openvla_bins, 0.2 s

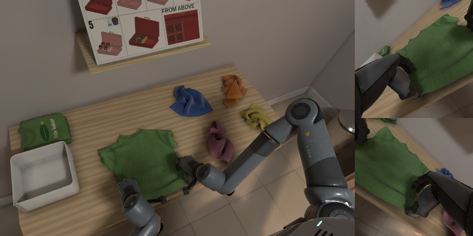R 28 238 994, -9 58 81, -47 -74 48, 55, tips 17 11 124, 27 82 124, 6 83 124, -16 83 121. L -172 301 921, -11 57 81, 45 76 -47, 54, tips 16 -11 124, 27 -82 125, 6 -82 125, -16 -83 121. Base. Camera 1757, 10 -58 -81

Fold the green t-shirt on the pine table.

130 121 121 128 128 128 146 128 128 128 128 128 128 128 128 128 128 128 128 127 122 119 128 128 128 145 128 128 128 128 128 128 128 128 128 128 128 128 128 128 128
